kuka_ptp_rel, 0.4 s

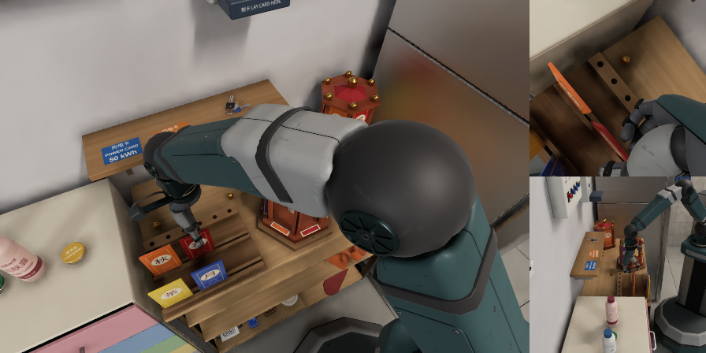R joints 25 32 93 55 19, 520 -184 139, -43 42 -80, 57 -56 -60, 16, tips 16 41 124, 23 71 98, 5 73 104. Torso joints 576. Base. Camera 317 54 730, 13 -58 -80, -98 -20 -1

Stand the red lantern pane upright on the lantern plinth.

PTP_REL {A1 -0.01, A2 1.60, A3 0.59, A4 -2.19, A5 0.01}
GRIP(16.0)
